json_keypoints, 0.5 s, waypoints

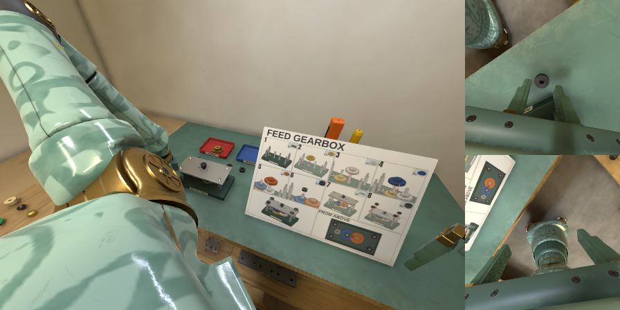R 411 -26 249, 0 0 -100, 0 -100 0, 110. L 123 547 46, 0 0 -100, 8 100 0, 38. Base. Head 62 39. Camera 131 76 524, 37 69 -63, 88 -47 0
{"right": {"points": [410.7, -26.4, 369.2, 410.6, 38.5, 249.2, 410.6, -91.5, 249.2]}, "left": {"points": [123.4, 546.6, 166.3, 125.5, 575.9, 46.4, 121.1, 517.8, 46.3]}, "base": [0.0, 0.0, 0.000], "head": [1.082, 0.677]}

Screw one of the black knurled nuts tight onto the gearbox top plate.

{"right": {"points": [410.7, -26.4, 369.1, 410.7, 38.6, 249.1, 410.6, -91.4, 249.1]}, "left": {"points": [123.8, 545.8, 136.6, 125.8, 575.0, 16.6, 121.4, 516.9, 16.5]}, "base": [-0.1, 0.0, 0.000]}
